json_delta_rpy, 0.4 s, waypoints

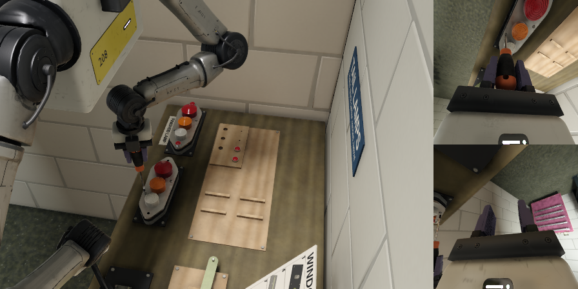R -4 -207 116, -38 23 -90, -51 -86 0, 44. L 45 74 202, 0 0 -100, 94 34 0, 31. Camera 423 -656 1010, -15 70 -70, 98 20 -1

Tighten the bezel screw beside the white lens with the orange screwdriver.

{"right": {"position": {"x": 0.0, "y": -0.3, "z": -0.1}}, "left": {"position": {"x": 0.9, "y": -0.1, "z": 0.0}, "rotation": {"roll": -0.4, "pitch": 0.2, "yaw": 52.6}, "grip": 0.01}}
